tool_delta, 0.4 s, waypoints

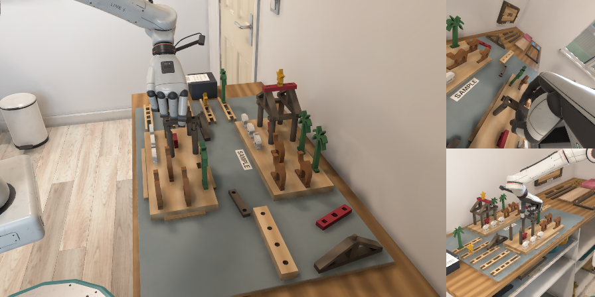R -130 487 886, 1 100 -2, 19 -2 -98, 5, tips 25 47 154, 26 84 156, 9 64 89, -15 61 80, -31 60 72. Base. Camera 630, -1 54 84, 100 1 0

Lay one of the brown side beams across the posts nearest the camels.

R500501504501500500495t501504498i501496498m500500500r500500500l501500500 B500500500
